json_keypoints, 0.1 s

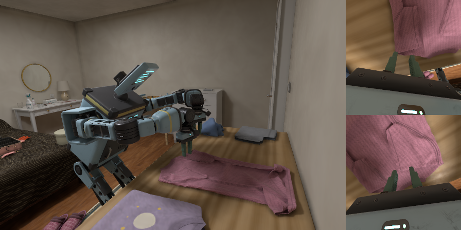R 564 -37 899, 0 0 -100, -35 -94 0, 32. L 549 174 940, 0 0 -100, -52 -85 0, 32. Base. Camera 915 -903 1333, -43 87 -24, 90 43 -4
{"right": {"points": [563.4, -37.6, 1018.7, 572.8, -13.0, 898.7, 554.6, -61.8, 898.6]}, "left": {"points": [548.9, 173.7, 1060.2, 535.9, 151.6, 940.1, 563.0, 195.7, 940.3]}, "base": [0.0, 0.0, 0.000]}

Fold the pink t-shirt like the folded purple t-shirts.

{"right": {"points": [561.9, -31.8, 1015.6, 570.4, -6.8, 895.7, 554.1, -56.2, 895.6]}, "left": {"points": [547.0, 172.7, 1059.1, 534.7, 150.7, 939.0, 560.4, 195.6, 939.3]}}
